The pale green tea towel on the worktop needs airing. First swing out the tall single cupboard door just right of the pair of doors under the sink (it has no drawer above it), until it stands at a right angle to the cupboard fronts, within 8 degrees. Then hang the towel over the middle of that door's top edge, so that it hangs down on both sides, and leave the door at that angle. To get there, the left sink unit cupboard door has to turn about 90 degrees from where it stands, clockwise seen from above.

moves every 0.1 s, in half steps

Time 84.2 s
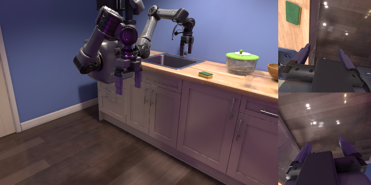C521 R493580458500600500432500427094e464515529 L588582650500600500432500427094e533514703

hold
B501498503
B505491509
B511482518
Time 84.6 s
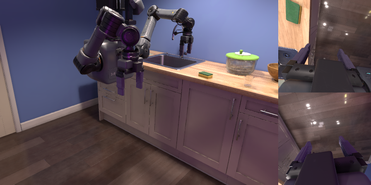C521 R496581456500600500433500425094e465515528 L587581650500600500433500426094e532514702

B517473528
B522465536
B526459543
B529454549
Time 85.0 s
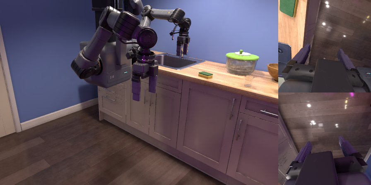C521 R512581443500600500443500418094e471515512 L579582646500600500443500418094e519514692

B532450553
B534447556
B536445559
B536445559
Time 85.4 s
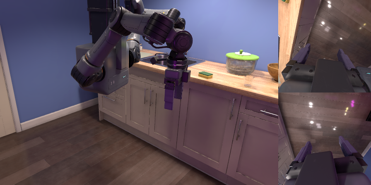C521 R538580427500600500458500409094e486516488 L568582638500600500458500409094e502514674

B535447557
B533449554
B531453550
B528458545
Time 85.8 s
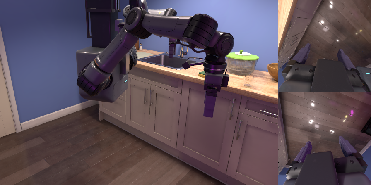C521 R565580416500600500474500404094e504516468 L560582630500600500473500404094e488514654

B523464538
B518471531
B512479522
B507488513
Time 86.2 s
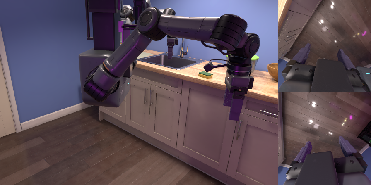C521 R579580412500600500482500402094e515516457 L556582625500600500482500402094e482514641

hold
hold
hold
hold
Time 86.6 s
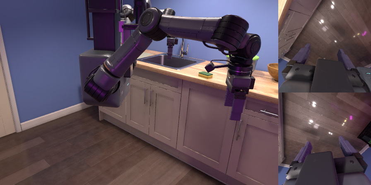C521 R580580413500600500482500402094e516515457 L556582625500600500482500402094e481514640

hold
hold
L511516500498502493460
L524532498495502483460
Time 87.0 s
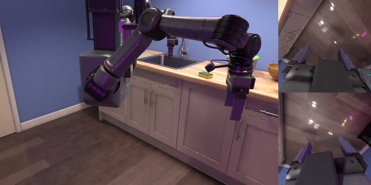C521 R580580413500600500482500402094e516515457 L558584625504600499481500402094e481515642

L537546498492504476460
L547558498489504471500
L553564493486502468460
L556564490485500465473
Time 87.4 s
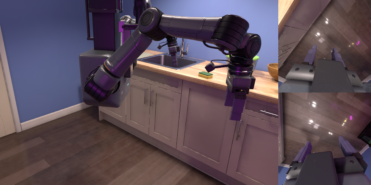C521 R580580413500600500482500402094e516515457 L568597624526596490479495402045e480531657

L559566489485498465500
L560566487484496467500e496578541
L562566486484494467500
L566568487484492467500
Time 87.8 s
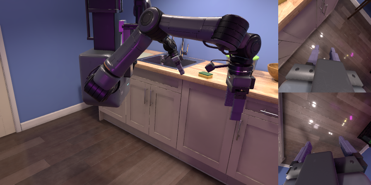C521 R580580413500600500482500402094e517515457 L582612621549585480480489403038e480549666

L569570484483490469500
L572568483485488469500
L574568482487484472500
L575568480486482474500
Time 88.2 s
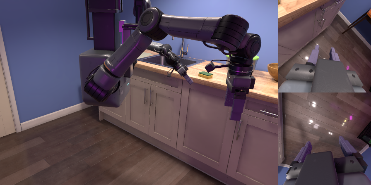C521 R580580413500600500482500402094e517515457 L598627617568569477487481403038e486560670

L576566478488480474500
L578564478492476476500
L578562477495474479500
L579562475498472480500
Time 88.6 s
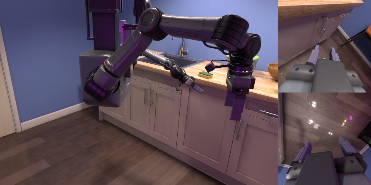C521 R580580413500600500482500402094e517515457 L616641612582555487500476403038e502576670

L580558473504470482500
L578556472508468484500
L576550472511468487500
L571548472514468490500
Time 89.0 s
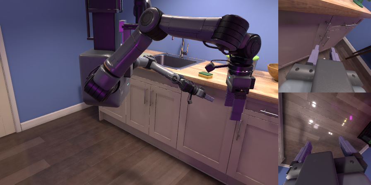C521 R580580413500600500482500402094e517515457 L633652605588546510521481404038e519601662

L569542473518468491500
L562538473520470492500
L558534474521472495500e584538413
L551528476522474497500
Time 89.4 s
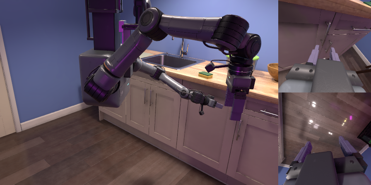C521 R580581412500600500482500402094e517516457 L647661599585539535541493409038e537616644

L540516482520478498500
L527510488513486498500
L514506496507492498500
hold
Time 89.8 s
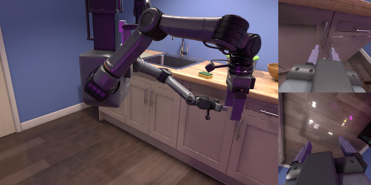C521 R580580412500600500482500402094e516516457 L652663597582535546549500413038e547617632

L499500502502500501500
hold
L502502501
L516508510
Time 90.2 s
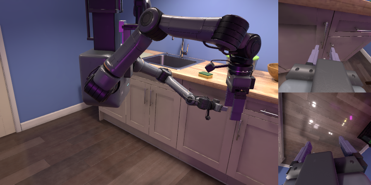C521 R580580413500600500482500402094e516516457 L652663597582535546549500413038e547617632

L531514521
L544520530
L553522536
L559524538
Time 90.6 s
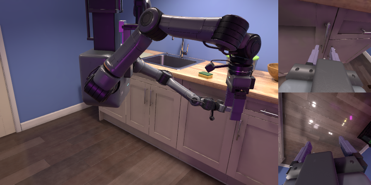C521 R580580413500600500482500402094e516516457 L663667604581535547550500413038e548620628

L558524535
L547522529
L537516521
L530512517
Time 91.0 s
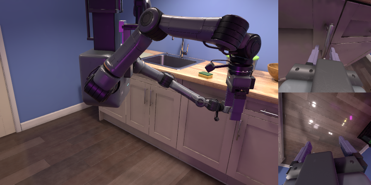C521 R580580413500600500482500402094e516516457 L673672611581535546549500413038e551622621

L523508512
L513504507
L504502501
hold
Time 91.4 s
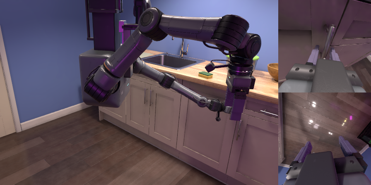C521 R580580413500600500482500402094e516516457 L675673612581535546549500413038e552622618

L500500500500500500462
L500500500
hold
hold
hold
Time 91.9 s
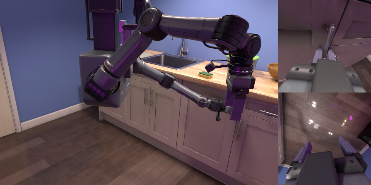C521 R580580413500600500482500402094e516516457 L675673612582535546549500413013e552622618

hold
hold
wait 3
L483500488500504500500
L468500472500510500500e485494537
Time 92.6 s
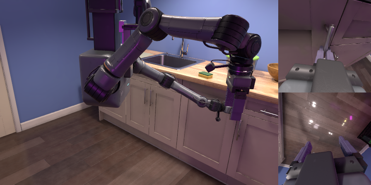C521 R580580412500600500482500402094e516516457 L674673611582535545548500412011e551622619

L453500460500514500500
L439500451500518500500
L422500443500522500500
L414500442500522500500
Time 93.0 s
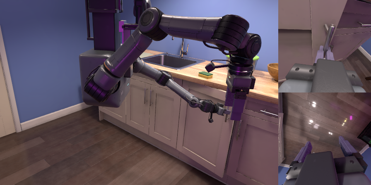C521 R580580412500600500482500402094e516515457 L661673600588535533536500407012e545621631

L410500447500522500500e474482550
L411500452499522502500e475478546
L411500458499522502500e475482540
L408500461499522502500e474484538
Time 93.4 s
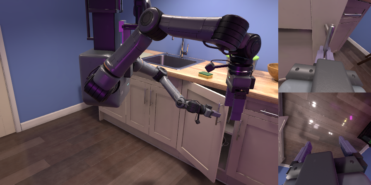C521 R580580412500600500482500402094e516515457 L640673589592534517518500402012e539616641

L404500466499522502500e475484536
L402500470499524502500
L403500474499524502500
L402500478499522502500
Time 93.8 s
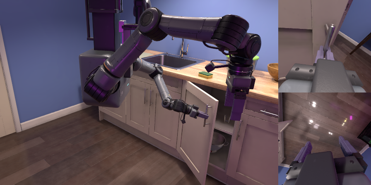C521 R580580413500600500482500402094e516516457 L618673582594535500500500400012e533614649

L400500484499522502500
L398500488500524500500e463486532
L398500494500524500500e463480534
L399500498500524500500e456480533
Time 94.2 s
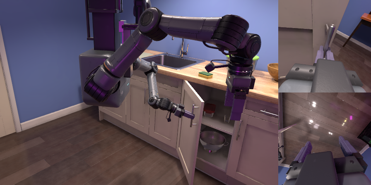C521 R580581413500600500482500402094e516516457 L594673580592535483482500402012e524611656

L399498503499522502500e454474535
L397498508499522502500
L400498514500524500500
L400498518500524500500
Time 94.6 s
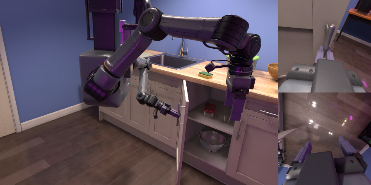C521 R580581413500600501482501402094e516515457 L571673583588535467464500407012e512604664

L401498522500524500500
L402498527500524500500
L404498532500524500500
L405498536500522500500
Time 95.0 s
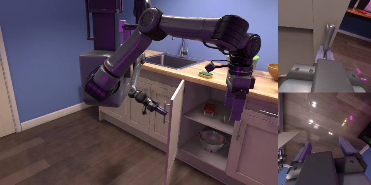C521 R580580413500600501482501402094e516515457 L549673590580535451447500415011e501592670

L407498541500522500500
L408498546500524500500
L411498549500524500500
L416498551500522500500
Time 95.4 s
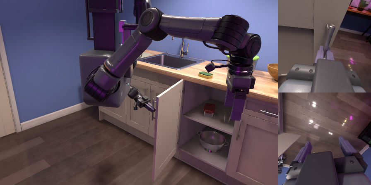C521 R580580413500600501482501402094e516515457 L530673602570535437433500426011e494580672

L428498547499520502500
L439498542499518502500e501482498
Re500500500 L453498530500512500500e504492499
L466498520500508500500
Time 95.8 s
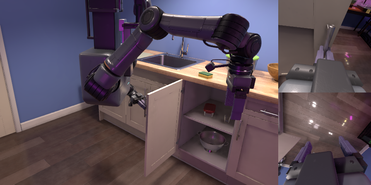C521 R580580413500600500482500402094e517515457 L518673612561535429424500435011e494576672

L476498508500506500500
hold
hold
hold
